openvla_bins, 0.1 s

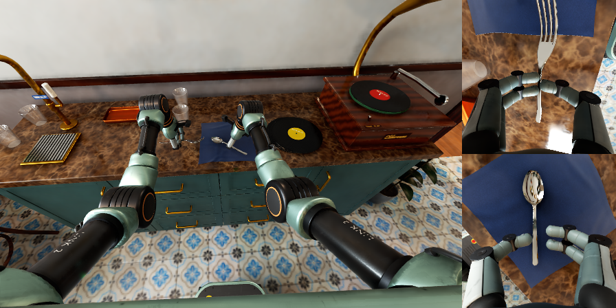R 7 -58 830, -24 35 90, 46 -78 43, 20, tips 0 -19 129, 12 18 131, -12 18 130. L -218 -56 803, 11 41 91, 5 91 -42, 0, tips 0 10 129, 12 -7 131, -12 -7 131. Base. Camera 1559, 0 -62 -78

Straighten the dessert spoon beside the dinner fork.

128 128 128 128 128 128 41 128 128 128 128 128 128 128 128 128 128 128 128 128 128 128 1 128 128 127 128 128 128 128 129 127 128 128 128
